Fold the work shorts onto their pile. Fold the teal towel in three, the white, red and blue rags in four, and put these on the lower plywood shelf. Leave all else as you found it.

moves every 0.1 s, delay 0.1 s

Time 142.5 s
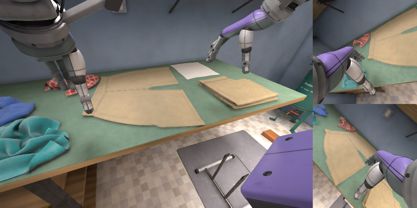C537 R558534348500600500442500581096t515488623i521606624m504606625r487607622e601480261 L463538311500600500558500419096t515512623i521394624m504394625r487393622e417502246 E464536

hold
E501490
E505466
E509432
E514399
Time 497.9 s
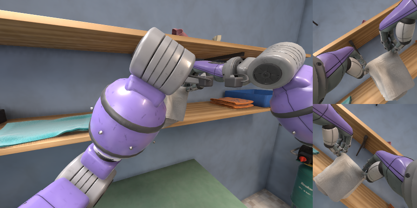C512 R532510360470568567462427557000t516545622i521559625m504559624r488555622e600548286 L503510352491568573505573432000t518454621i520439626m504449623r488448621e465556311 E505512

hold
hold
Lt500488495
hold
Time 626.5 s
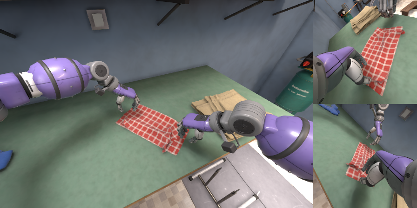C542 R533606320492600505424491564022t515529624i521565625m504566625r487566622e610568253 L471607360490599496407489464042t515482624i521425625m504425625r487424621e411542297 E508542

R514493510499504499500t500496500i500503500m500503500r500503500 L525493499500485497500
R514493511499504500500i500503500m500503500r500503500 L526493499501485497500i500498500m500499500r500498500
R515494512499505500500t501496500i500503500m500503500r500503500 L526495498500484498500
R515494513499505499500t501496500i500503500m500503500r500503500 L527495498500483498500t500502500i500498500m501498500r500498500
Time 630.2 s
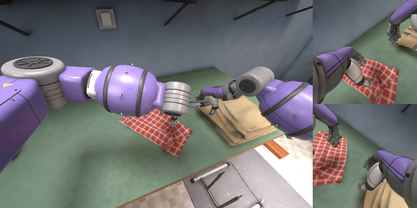C542 R556597349494600499460498592055t515511624i521582625m504582625r487583622e606562264 L518597337510599504518502402056t515489624i521418625m504418625r487418621e443539310 E508542

B504470548
B504468552
B504466556
B505465558
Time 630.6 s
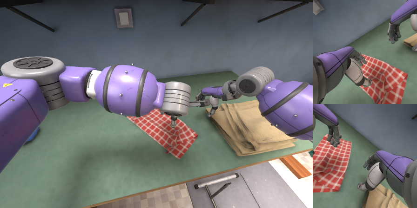C542 R556597349494600499460498592055t515511624i521582625m504582625r487583622e606562264 L518597337510599504518502402056t515489624i521418625m504418625r487418621e443539310 E508542

B505463560
B506462562
B505463561
B505463561
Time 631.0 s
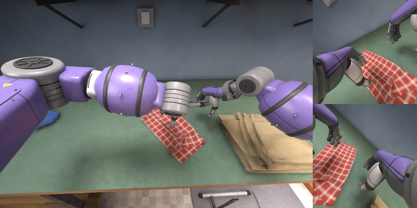C542 R556597349494600499460498592055t515511624i521582625m504582625r487583622e606562265 L518597337510599504518502402056t515489624i521418625m504418625r487418621e443539310 E508542

B505464558
B505466555
B504468552
B503472547
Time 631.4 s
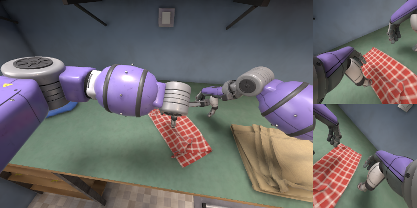C542 R555597349494600499460498592055t515511624i521582625m504582625r487583622e606562264 L518597337510599504518502402056t515489624i521418625m504418625r487418621e442539310 E508542

B503475541
B503479534
B502483527
B501488520
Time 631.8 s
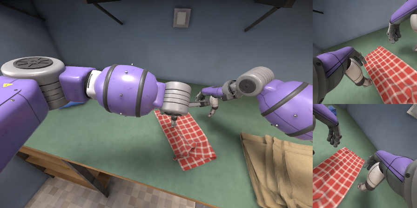C542 R555597349494600499460498592055t515511624i521582625m504582625r487583622e606562264 L518597337510599504518502402056t515489624i521418625m504418625r487418621e442539310 E508542

B500493512
hold
hold
hold
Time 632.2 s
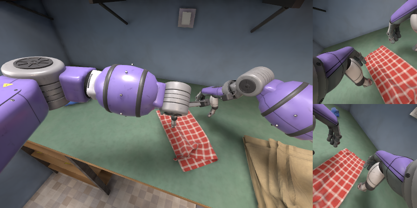C542 R556597349494600499460498592055t515511624i521582625m504582625r487583622e606562265 L518597337510599504518502402056t515489624i521418625m504418625r487418621e443539310 E508542

hold
hold
R499509499 L502510500
R497518499 L503520500
R496525499 L504528500
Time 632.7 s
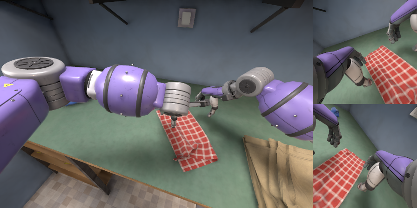C542 R555600349494600499460498592055t515511624i521582625m504582625r487583622e606564264 L519600337510599504518502402056t515489624i521418625m504418625r487418621e444542310 E508542

R497526499 L503531501
R498529499 L502533501e506516498
R499527500 L501532500e506515498
R500524500 L501528500e505514498
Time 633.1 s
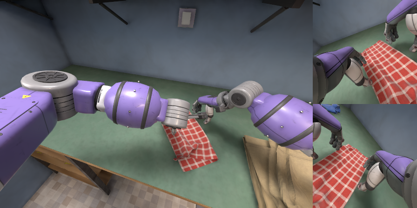C542 R554610349494600499460498592055t515511624i521582625m504582625r487583622e604567263 L520612337510599504518502402056t515489624i521418625m504418625r487418621e446547310 E508542

R500521499 L500525499
R500511500 L500514500
hold
hold
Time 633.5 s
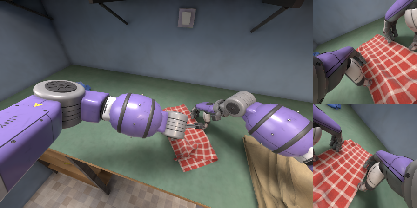C542 R554618349494600499460498592055t515511624i521582625m504582625r487583622e603571262 L520622337510599504518502402056t515489624i521418625m504418625r487418621e447552309 E508542

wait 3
L500500500
L500501500
hold
L500501500
L500501500
